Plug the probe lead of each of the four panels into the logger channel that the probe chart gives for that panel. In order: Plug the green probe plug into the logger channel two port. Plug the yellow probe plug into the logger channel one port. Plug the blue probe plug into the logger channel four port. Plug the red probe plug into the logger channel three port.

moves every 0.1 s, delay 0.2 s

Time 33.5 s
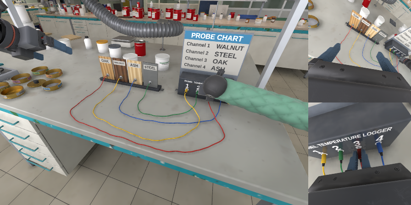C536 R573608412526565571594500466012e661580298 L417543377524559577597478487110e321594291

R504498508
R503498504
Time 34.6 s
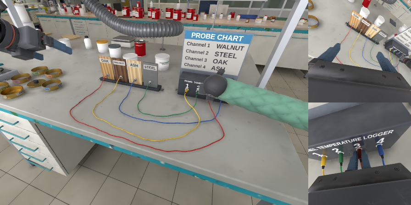C536 R573608413526565572594500466012e661580298 L417543376524559577597478487110e321594290

hold
R500498498
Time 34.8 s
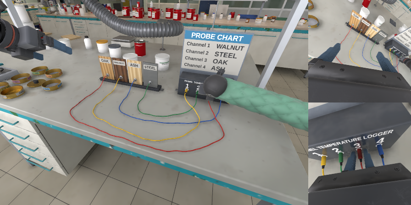C536 R573608412526565572594500466026e661580298 L417543376524559577597478487110e321594290

R499493494e498496503
R497485489500500500509e500492502
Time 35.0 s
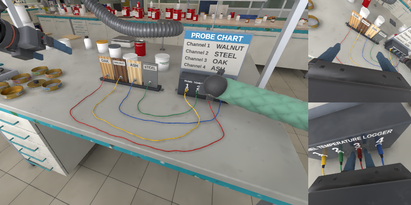C536 R573607412526565572594500466026e661580298 L417543376524559577597478487110e321594291

R495477483e500491502
R493473478500500500508e500490502
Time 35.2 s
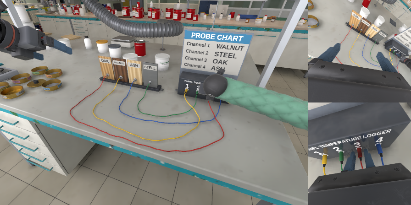C536 R573606411526565571594500466034e661579298 L417543376524559577597478487110e321594290

R491469472e500488502
R490466468500500500508e501487501
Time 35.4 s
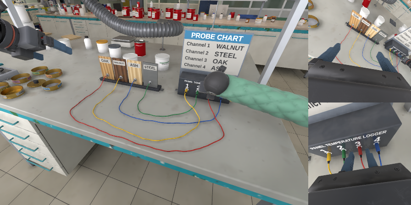C536 R571601407526565572594500466043e662577298 L417543376524559577597478487110e321594290

R489464466e500486502
R489466466500500500507e499484503
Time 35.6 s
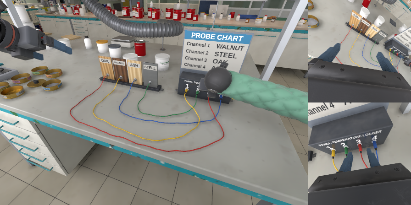C536 R568592399526565572594500466051e663572297 L417543376524559577597478487110e321594291

R489469469
R490472473
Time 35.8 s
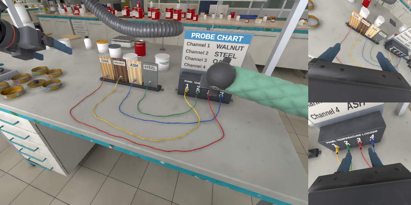C536 R567587394526565572594500466058e663571297 L417543376524559577597478487110e321594291

R493480479
R496484485
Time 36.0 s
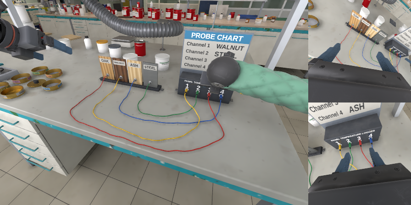C536 R564579387526565572594500466058e663566298 L417542377524559577597478487110e321594291

R498491490
R499495495500501501503
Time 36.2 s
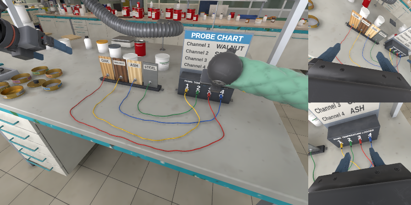C536 R563576383526565572594500466058e663564298 L417543377524559577597478487110e321594291

hold
R501498498500500500500
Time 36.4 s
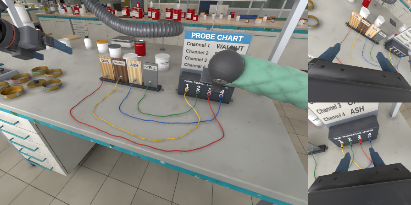C536 R562575382526565572594500466060e663564298 L417542377524559577597478487110e321594291

R501499498
hold
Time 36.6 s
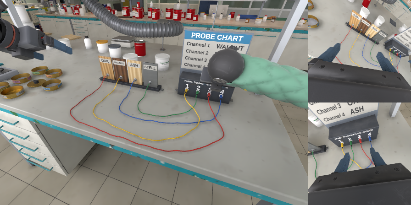C536 R562575382526565572594500466061e663564299 L417543377524559577597479487110e321594291

hold
hold
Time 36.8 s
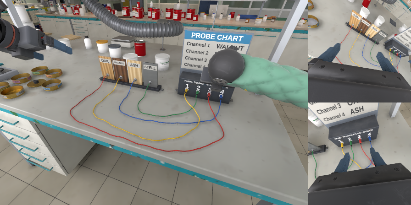C536 R562575382526565572594500466061e663564298 L417543377524559577597479487110e321594291

hold
hold
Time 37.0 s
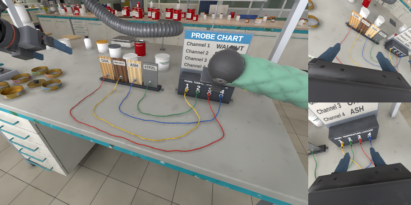C536 R562575382526565572594500466061e663564298 L417542377524559577597478487110e321594291

hold
hold
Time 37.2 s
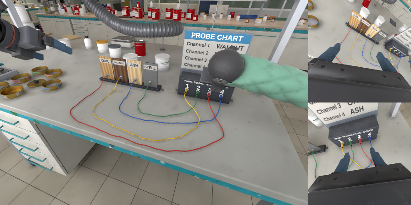C536 R562575382526565572594500466061e663564298 L417543377524559577597478487110e321594291

done
